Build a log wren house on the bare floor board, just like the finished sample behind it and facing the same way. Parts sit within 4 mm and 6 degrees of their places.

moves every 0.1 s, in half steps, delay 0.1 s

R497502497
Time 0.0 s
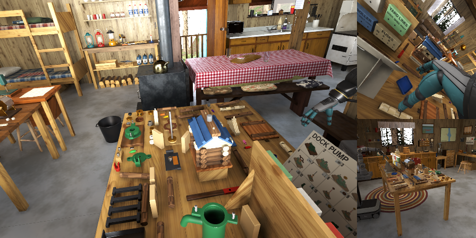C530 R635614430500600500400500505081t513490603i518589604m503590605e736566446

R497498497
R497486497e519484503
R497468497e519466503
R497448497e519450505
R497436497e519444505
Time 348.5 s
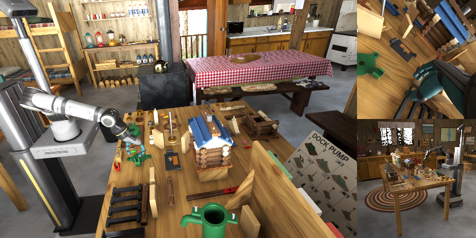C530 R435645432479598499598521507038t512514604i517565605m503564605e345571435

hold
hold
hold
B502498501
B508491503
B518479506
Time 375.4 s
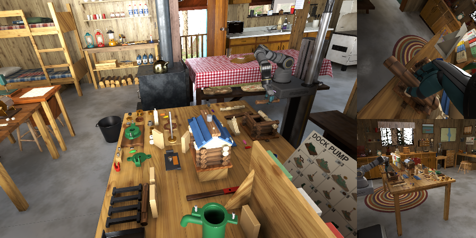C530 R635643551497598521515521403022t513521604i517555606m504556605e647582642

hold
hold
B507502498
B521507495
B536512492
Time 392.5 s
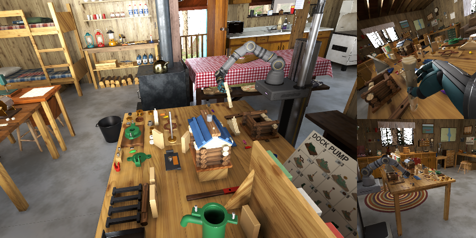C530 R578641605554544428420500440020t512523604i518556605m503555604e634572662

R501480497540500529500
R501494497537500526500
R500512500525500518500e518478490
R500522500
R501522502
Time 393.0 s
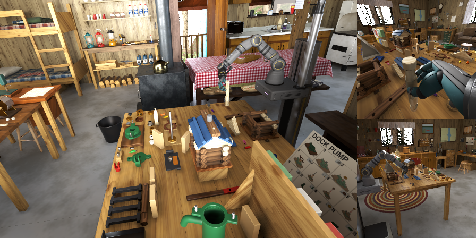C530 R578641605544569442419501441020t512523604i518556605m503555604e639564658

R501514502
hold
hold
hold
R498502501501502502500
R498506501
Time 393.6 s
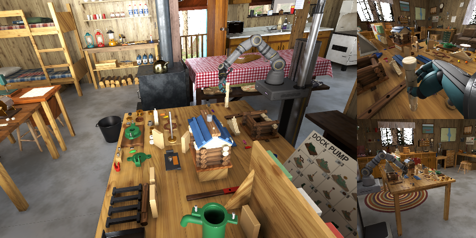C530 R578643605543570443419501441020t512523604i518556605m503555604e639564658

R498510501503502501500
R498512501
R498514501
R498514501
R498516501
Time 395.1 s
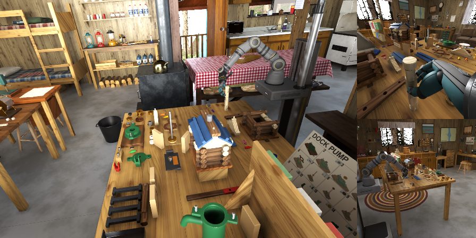C530 R578650605542570443419502442020t512523604i518557605m503555605e636567658

R501504502
R500504500
R500504500
R500504500
R500506500
R500500500
hold
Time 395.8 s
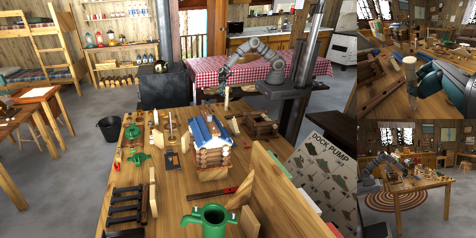C530 R578651605542570443419501442020t512523604i518557605m503555605e636568659

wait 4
Rt501511497i500490497
Rt500503500i500498500m500499500
Rt500499500i500501500m500501500
Rt500499500i499502500m500502500
Rt500499500i500502500m500503500
Rt500498500i500502500m500503500
Rt500493500i500506500m500507500
Rt500488500i500511500m500512500
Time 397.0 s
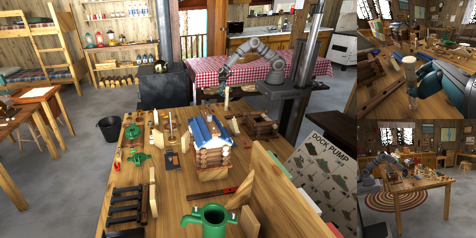C530 R578651605542570443419502442027t512520604i518560606m503558605e636568658

Rt500488500i500511500m500512500
hold
hold
hold
R500492500501500502500
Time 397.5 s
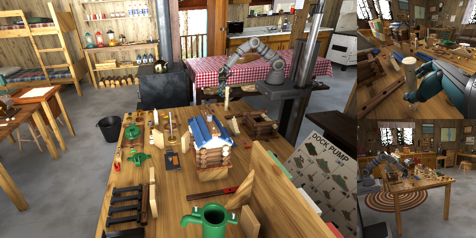C530 R578651605542570443419502442051t512507604i518571606m503571605e636568658

R503472497506498508500
R505452491513496514500
R507436491525496524500
R507436491538496529500
R507446491550498537500
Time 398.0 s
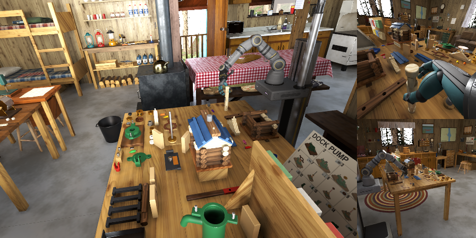C530 R578643604535580452420500440052t512507604i518572606m503571605e643560655

R507462491557500543500
R507476491564500549500
R508484492567500550500
R507490491567500552500
R507494491564500549500
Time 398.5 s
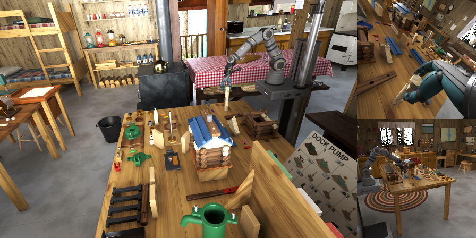C530 R579639604511599487420501440052t512507604i518572606m503571605e658550645

R504496490553498543500
R503498492543498534500
R504502494533498527500
R502504495532500525500
R503506497535500526500
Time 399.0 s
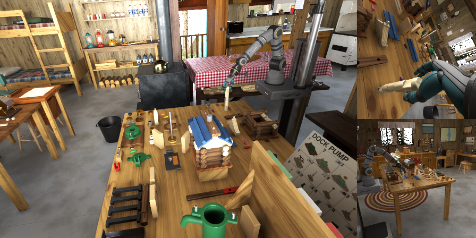C530 R579639603486597519420500440052t512507604i518572606m503571605e667549632

R502506495542500532500
R504506494551500539500
R503508492558500545500
R504514490565500551500e626662319
R504524490566500554500e629716333
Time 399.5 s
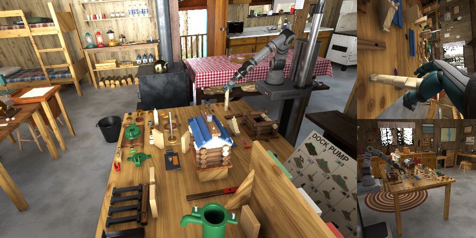C530 R579641603466581547420501440052t512507604i518572606m503571605e683562604

R503536492566498554500e625764365
R501544493565498551500e607792414
R501550497561498548500e584796469
R501548497555500542500
R501544502546500537500
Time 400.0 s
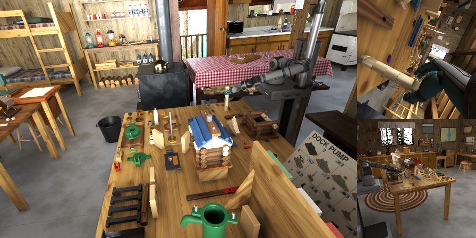C530 R580648602443534575420500440052t512507604i518572606m503571605e703614586

R499534503537500530500
R498526505529500522500
R497518503519500514500
hold
R499504503
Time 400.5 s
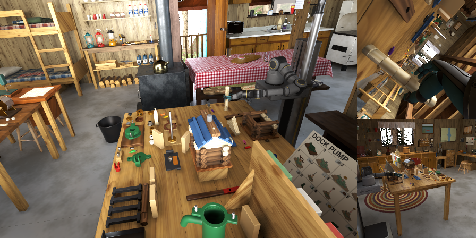C530 R579652602440511579420500440052t512507604i518572606m503571605e705640595

hold
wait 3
Rt500503500i500499499m500498500
Rt500506500i500496499m500495500
Ri500495500
Rt500505500i500495500m500495500
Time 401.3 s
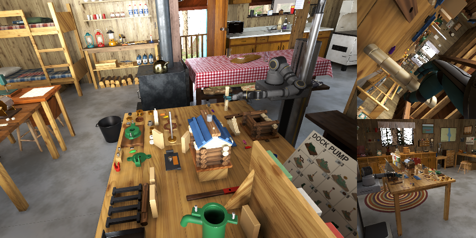C530 R580652602440510579420500440046t512510604i518569605m503568605e705640595

Rt500504500i500495500m500495500
Rt500504500i500495500
Rt500504500i500495500m500496500
Rt500504500i500496500m500496500
Rt500504500i500496500m500496500
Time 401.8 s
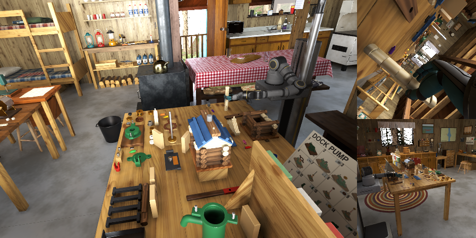C530 R580652602440510579420500440032t512517604i518561605m503561605e705640595

Rt500504500i500496500m500496500
Rt500504500i500496500m500496500
Rt500504500i500496500m500496500
Rt500499500i500496500m500498500
Rt500504499i500499500m500499500
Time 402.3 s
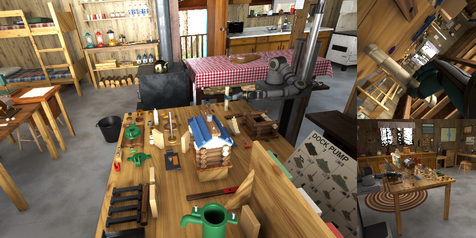C530 R580652602440510579420500440025t512519605i518556605m503557605e705640595

Rt501512497i500495498m500498499
Rt502520494i499491497m500496498
R498498501t502519495i499489497m500495498
R498482501t502518495m500493498
R498462501i500488497
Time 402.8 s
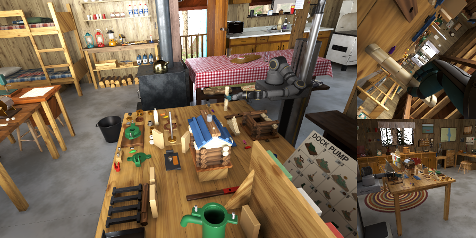C530 R580652602440510579420500440021t513523604i517556605m503557605e705640595

R498438496501496502500t501517495i500488496m501493498
R496422486500490504500
R493412464499478509500e512462486
R490410439499464513500e512462488
R487416419501452519500e512454486
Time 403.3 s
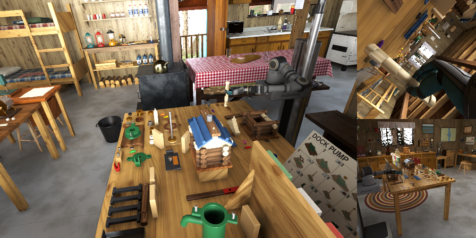C530 R579638597433508573426497433021t513523604i518555605m504556605e707632592

R485424409500444522500e507430480
R486436410502444521500e499414477
R487446417500448520500e488410477
R488454431501456519500
R489466444500464515500
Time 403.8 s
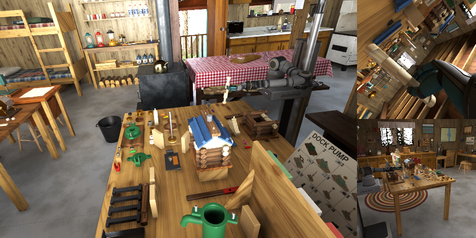C530 R575624578410496543457490410021t513522604i518555605m504556605e707618588

R493478462500476511500
R496488480500486504500
R497496493
hold
hold
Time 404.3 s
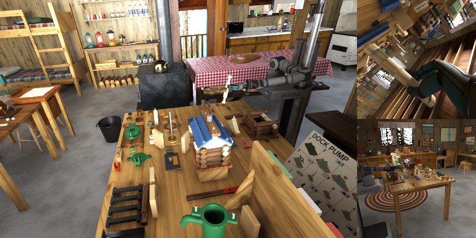C530 R574622574407493536465488407021t513522604i518555605m504556605e705613587

hold
hold
hold
R497498503
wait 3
R499500503
Re494472496
Re488436497
Re473398498
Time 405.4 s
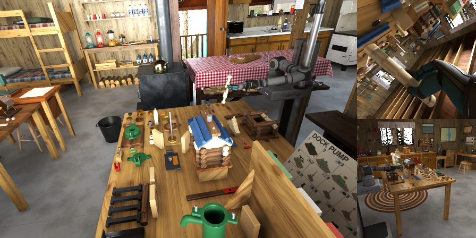C530 R574622574407493536465488407021t513522604i518555605m504556605e704610586

Re458376504
Re449370513
Re440370523
Re431378531
Re422386542
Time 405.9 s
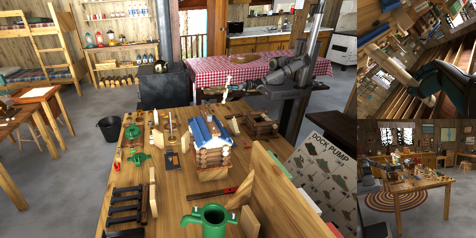C530 R574622574407493536465489407021t513522604i518555605m504556605e694585589

R498498501e416398548
Re414410554
Re414424558
Re415436560
Re417448561
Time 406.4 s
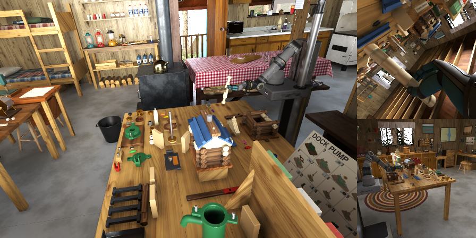C530 R574623574407493536465489407021t513522604i518555605m504556605e678568599

Re422458561
R499494503e439470550
Re462482533
hold
hold
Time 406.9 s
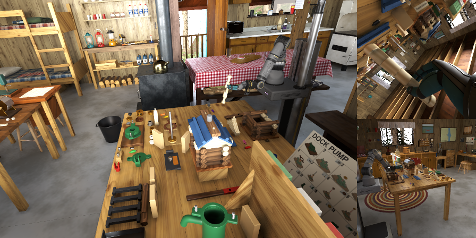C530 R574622574407493536465488407021t513522604i518555605m504556605e667562607

hold
hold
R508498494494506492500
R519496483490512482500
R533494471484518472500
R545492464480524463500
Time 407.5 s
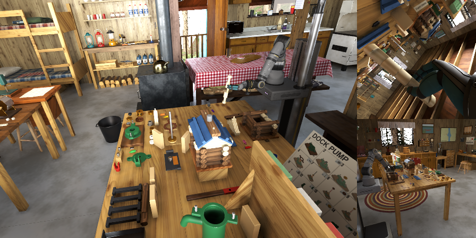C530 R576622572409501540460487409021t513522604i518555605m504556605e668561609

R555490455475530452500
R564490447470534443500
R570490440464538439500i500490497m499493497
R576492438458540437500
R576492438453540440500
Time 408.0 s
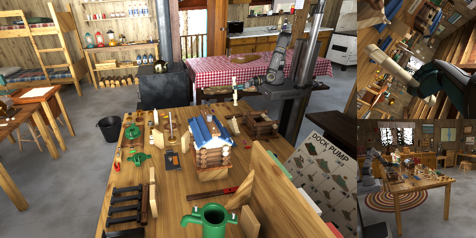C530 R589622563427541555436488424021t513522604i518555605m503556605e672557612

R577492440449540441500
R575492442446540445500
R575492442443542448500
R574492445440542451500
R574492445438542455500
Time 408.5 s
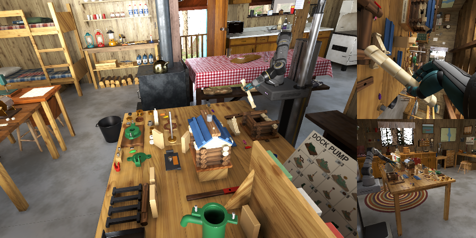C530 R605622550465581547414493449020t513522604i519555605m503556605e671557612

R575494447434542461500
R575496447431542466500
R576512448431542470500
R573532452432540472500
R558566463445534478500
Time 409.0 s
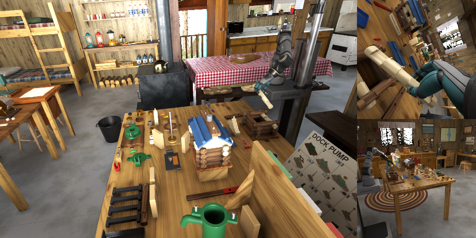C530 R619623539492599515403496475020t513522604i519555605m503556605e673556614

R543594473461524484500
R524606485476514490500
R510600493
R503580501
R501560502
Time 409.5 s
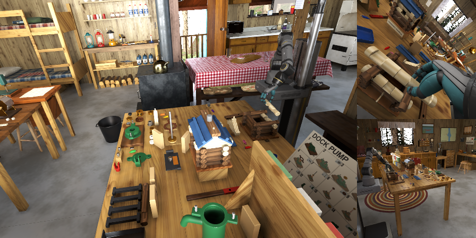C530 R627640534502600493401501489020t513522604i519555605m503556605e673558610

R499536503
hold
R499506503
hold
hold
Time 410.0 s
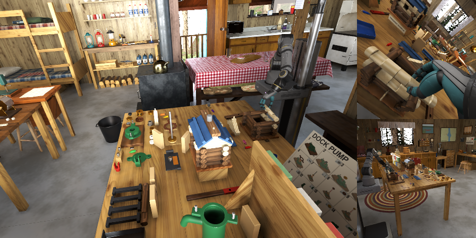C530 R627647534502600493401501489020t513522604i519555605m503556605e673560608

hold
R499510503496500500500
R497520503493500499500
R497528503490498498500
R499528503488498497500
R500526504
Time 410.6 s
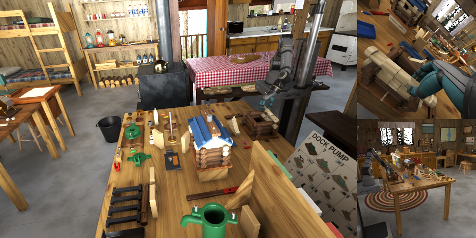C530 R627650534503599488401501488020t513522604i519555605m503556605e673560607

R500522504
R499518503
R499516503
R498510501
R498506501
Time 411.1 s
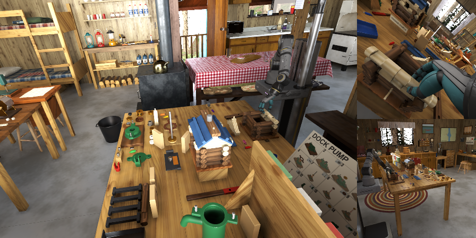C530 R627654534503599486401502488020t513522604i519555605m503556605e673561606

hold
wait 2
R499502503t501514497i499492498m501495499
Rt500505499i500497499m500498499
Rt500499500i500501500m500501500
Rt500499500i500501500
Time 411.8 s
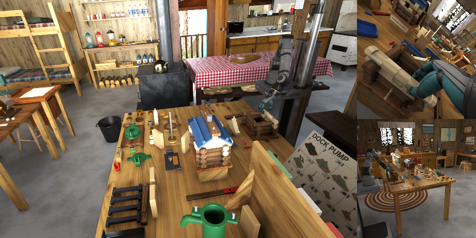C530 R627654534503599486401502488023t513521604i518556605m503557605e673561606

Rt500498500i500502500m500502500
Rt500498500i500502500m500502500
Rt500494500i500506500m500506500
Rt500493500i500508500m500507500
Ri500506500
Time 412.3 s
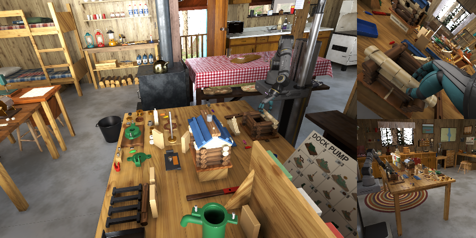C530 R627655534503599486401502488037t513515605i518564605m503564605e673561606

Rt500497500i499503500
Rm501501500
hold
R498496501
R499476503
R497454508
R489438531
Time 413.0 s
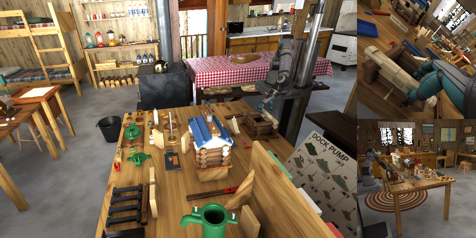C530 R627653534503599486401502488040t512513605i518565605m504565605e673560607

R480438561503500501500
R465454597
R451472625505500502500
R429488641
R410496642505502502500
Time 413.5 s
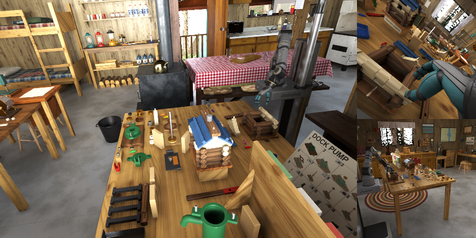C530 R620643552502599487401500487040t512513605i518565605m504565605e674551620

R392500635505502502500
R380502627505502502500
R377502626
R379502631504502500500
R388500636
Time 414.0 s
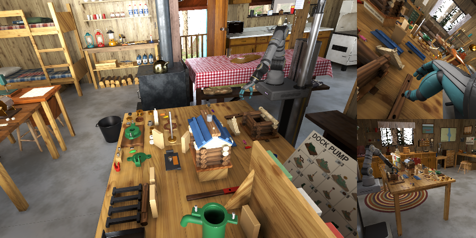C530 R598644577501600490401500488040t512513605i518565605m504565605e669549629

R393498643505500502500
R404498647503500503500
R413498654503500503500
R427500661
R438500667503502503500
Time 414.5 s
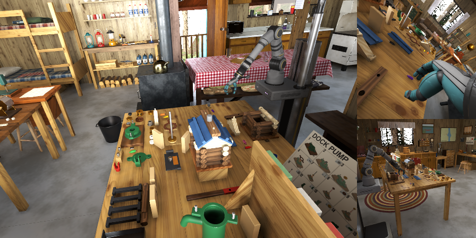C530 R581644603501600492401500489040t512513605i518565605m504565605e662549639

R451500673
R463500674
R475500678503500501500
R485498680503500501500
R496498680503500503500
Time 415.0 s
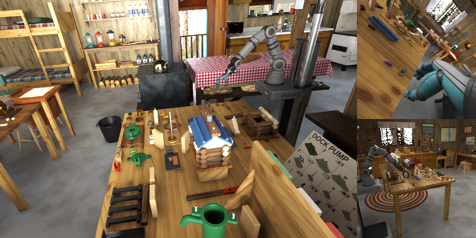C530 R573645636500600494401499489040t512513605i518565605m504565605e659550659

R508498679503502503500
R523498677503502503500
R535498676
R546500672505500502500
R553500667e578536597
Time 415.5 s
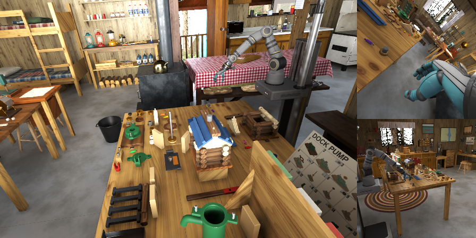C530 R576644670498600496401498489040t512513605i518565605m504565605e668554680

R554500655505502502500e576536583
R553500641
R548500619
R540500596503502501500
R528500562
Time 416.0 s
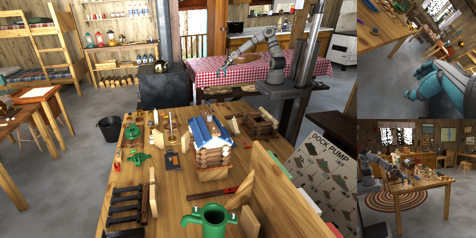C530 R586644698497600498401497490040t512513605i518565605m504565605e682561694

hold
R505500511502500499500
hold
hold
hold
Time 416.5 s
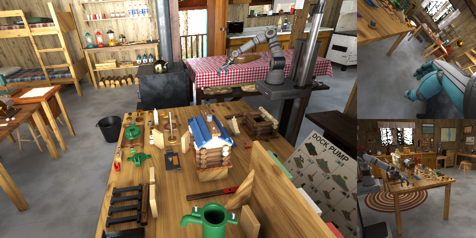C530 R589644704497600500401497490040t512513605i518565605m504565605e684562695

hold
hold
R498502496
hold
hold
R499500498
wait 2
B496499500
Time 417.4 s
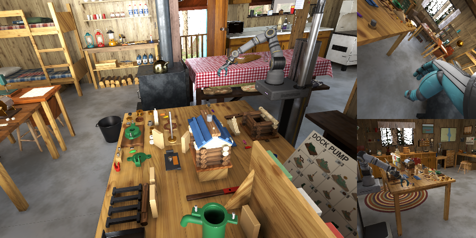C530 R589645703497600500401497490040t512513605i518565605m504565605e683561695

B484496501
B468493501
B457490502
B455489502
B463491501
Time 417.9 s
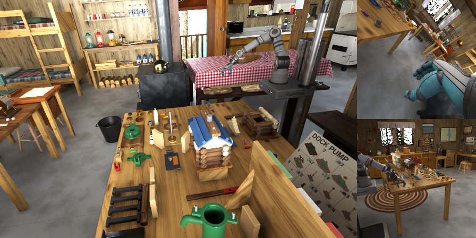C530 R604644708497600500401497490040t512513605i518565605m504565605e698561700

B478495500
B493497502
B500496507
B501492514
B500487521
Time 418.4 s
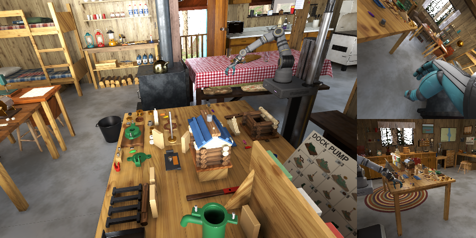C530 R607645709497600500401497487040t512513605i518565605m504565605e702561703

B500482528
B501478535
B502474541
B502470548
B501466554
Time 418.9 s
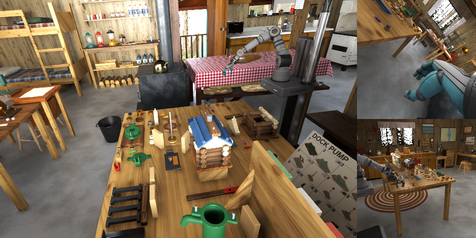C530 R600645706497600499403497475040t512513605i518565605m504565605e695561712

B502462560
B502459565
B503456570
B503453574
B504451578
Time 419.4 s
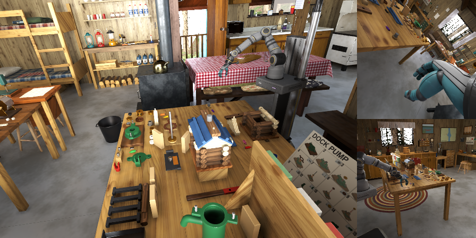C530 R587645697497600499412497453040t512513605i518565605m504565605e678561725

B504449582
B504447585
B504445587
B504444588
B504444589
